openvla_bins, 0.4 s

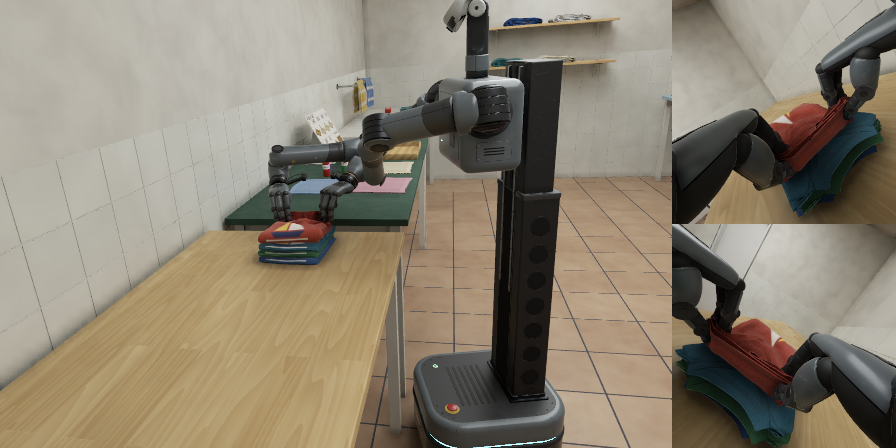R -164 -20 1638, 17 97 -15, -6 -14 -99, 0, tips 16 35 123, 24 50 125, 6 51 126, -13 47 121. L -38 -23 1612, -27 96 -1, 49 14 86, 0, tips 13 -35 123, 24 -48 124, 6 -51 126, -13 -47 121. Base. Camera 586, -7 -94 -33

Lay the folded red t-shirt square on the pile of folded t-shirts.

128 128 128 128 128 128 57 124 90 142 131 161 137 128 152 134 126 147 129 128 128 128 128 128 128 57 125 164 142 131 95 137 128 104 133 126 112 128 128 128 128
